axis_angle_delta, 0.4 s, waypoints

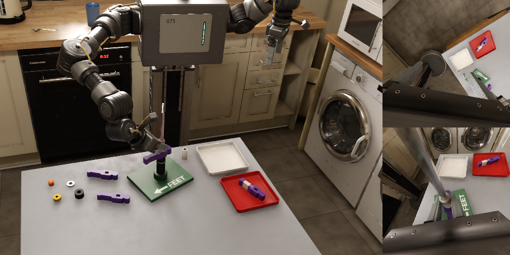R 549 -159 170, -36 68 -64, 89 46 0, 21. L 401 279 428, 0 0 -100, 78 -63 0, 110. Camera 1638 -355 1050, -78 22 -58, 21 97 7

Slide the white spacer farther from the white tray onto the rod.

right position: 0.0 0.0 -0.1; rotation: -0.84 -0.54 -0.07 0.1; gripper: 4.8
left position: 0.1 0.0 0.0
